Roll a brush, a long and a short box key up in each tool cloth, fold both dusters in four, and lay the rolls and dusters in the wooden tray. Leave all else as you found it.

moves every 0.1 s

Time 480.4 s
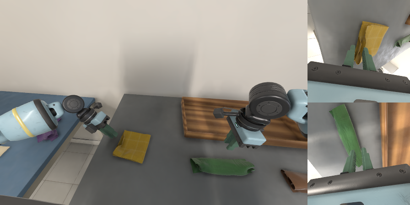C542 R570601305500600500511500599016e631536259 L453618326558581488579441483020e373568274 E507541

L494485498503500515500
L498485497503500515500
L499485496503501515500
L500484496503501515500e507487512
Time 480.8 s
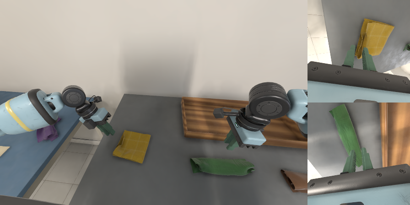C542 R570601305500600500511500599016e631536259 L451611324538592491590461481020e374564278 E507541

L499483496504500514500
L499486497503500512500
L499491498502500509500
hold
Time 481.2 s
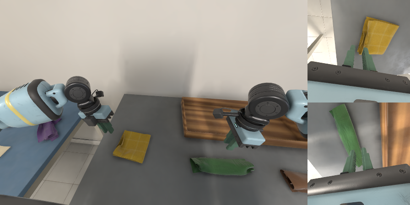C542 R570602305500600499511501599016e631536259 L451606323521598496596479480020e377560282 E507541

hold
hold
L505503499500500501480
L510506499500500502500
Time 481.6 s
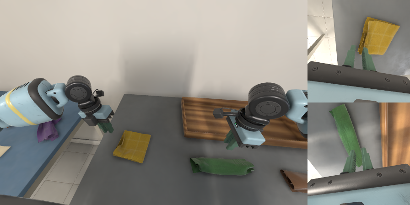C542 R570602305500600500511500599016e631536259 L452606323519598496596480479011e378560283 E507541

L514510499500500503500
L517512500501500504500
L519513499501500505500
L519514499501500505500
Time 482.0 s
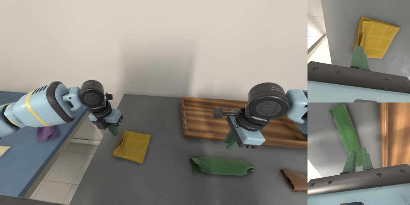C542 R570602305500600500511500599016e631536259 L459611323513599496597486479000e384563289 E507541

L519514499501500504500
L519514499501500504500
L518514499502500505500
L517515498502500506500
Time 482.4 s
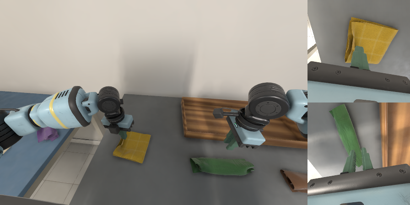C542 R570602305500600500511500599016e631536259 L467617323506600498598493479000e393566294 E507541

L514517498501500505500e518504510
L508518499501500504500
L501515501
L497511501
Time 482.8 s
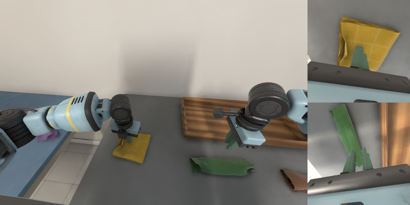C542 R570601305500600500511500599016e631536259 L471624322500600500598500479000e399568297 E507541

L496506500500500500500
L498502500
hold
hold
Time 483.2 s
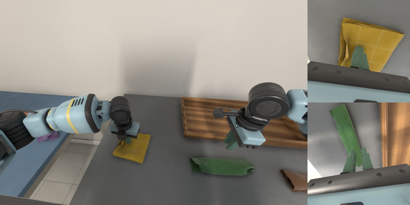C542 R570601305500600500511500599016e631536259 L470626322500600500598500479000e398569296 E507541

L496500501
L491500502
L489500503
L489500503
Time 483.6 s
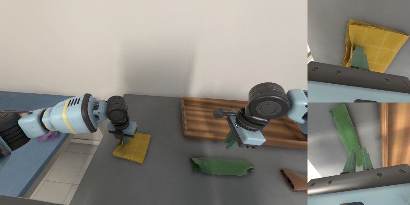C542 R570601305500600500511500599016e631536259 L466626323500600500598500479000e396568295 E507541

L489500503
L489500502
L489500502
L489500503
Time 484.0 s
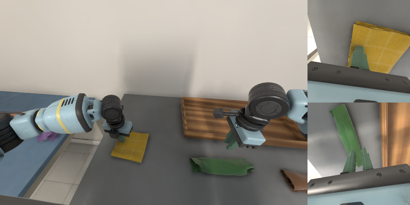C542 R570601305500600500511500599016e631536259 L462626324500600500598500479000e392568293 E507541

L489500503
L489500503
L489500502
L490500502
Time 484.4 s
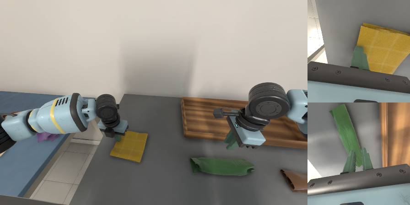C542 R570601305500600500511500599016e631536259 L456626325500600500598500479000e389567291 E507541

L494500502
hold
hold
hold
L496494499
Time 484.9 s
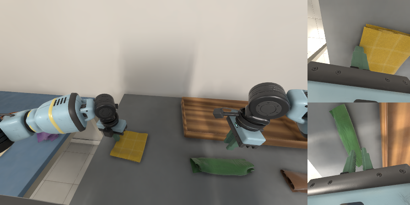C542 R570601305500600500511500599016e631536259 L456626326500600500598500479000e388567290 E507541

L491487499500501500500
L490482498501505500500
L492481496500510501500
L495482495500514501500
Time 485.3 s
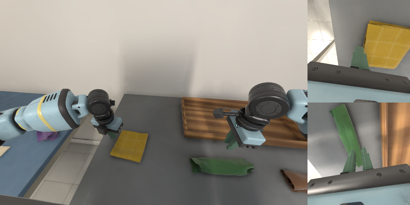C542 R570601305500600500511500599016e631536259 L452619325500600500596500471000e385563289 E507541

L498484495500516500500
L499484494500517500500e496489499
L499485493500517500500
L499485493500517500500
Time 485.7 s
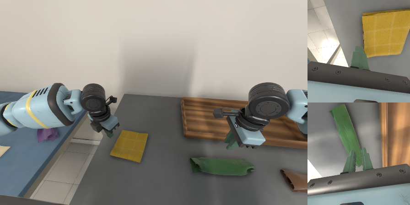C542 R570602305500600500511500599016e631536259 L451612322500600501586501448000e383559288 E507541

L499485494499517500500
L500484494500517500500
L500485494500516500500
L499489495500513500500
